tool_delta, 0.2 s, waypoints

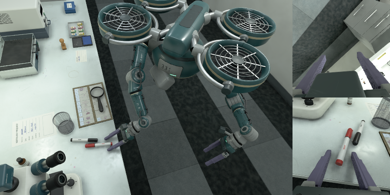R -124 903 354, -78 55 -30, -36 0 93, 51. L 375 882 294, -60 77 -22, -23 -43 -88, 80. Camera 918, 6 81 59, 100 -8 0

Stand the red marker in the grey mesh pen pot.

R499500501500500500500 L500500500
